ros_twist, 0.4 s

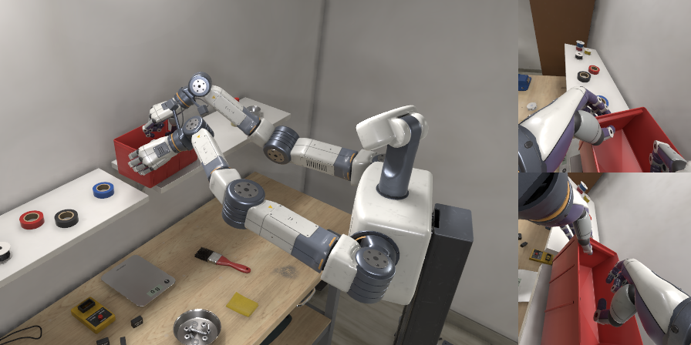R 785 -191 518, 25 -5 -97, 73 66 15, 19, tips 17 23 106, 17 71 108, 6 43 75, -10 40 66, -22 39 60. L 800 -70 513, 73 -34 -59, -39 -92 6, 20, tips 16 -27 125, 21 -60 126, 4 -63 125, -12 -64 122, -28 -68 109. Base. Camera 94 1124 1327, 22 -82 -54, -96 -29 5

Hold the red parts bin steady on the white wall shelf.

right_twist: {linear: {x: 0.009, y: -0.003, z: -0.045}, angular: {x: -0.01, y: 0.15, z: 0.00}}
right_gripper: {position: 0.020}
right_thumb: {thumb_x: 0.000, thumb_y: 0.000, thumb_z: 0.000}
right_index: {index_x: 0.000, index_y: 0.000, index_z: 0.000}
right_middle: {middle_x: 0.000, middle_y: 0.000, middle_z: 0.000}
right_ring: {ring_x: 0.000, ring_y: 0.000, ring_z: 0.000}
right_little: {little_x: 0.000, little_y: 0.000, little_z: 0.000}
left_twist: {linear: {x: 0.000, y: 0.000, z: 0.001}, angular: {x: 0.00, y: 0.00, z: 0.00}}
left_gripper: {position: 0.004}
left_thumb: {thumb_x: -0.001, thumb_y: -0.014, thumb_z: 0.000}
left_index: {index_x: 0.000, index_y: 0.022, index_z: -0.002}
left_middle: {middle_x: 0.000, middle_y: 0.016, middle_z: 0.000}
left_ring: {ring_x: 0.000, ring_y: 0.016, ring_z: 0.000}
left_little: {little_x: 0.000, little_y: 0.019, little_z: 0.000}
cmd_vel: {linear: {x: 0.000, y: 0.000}, angular: {z: 0.000}}
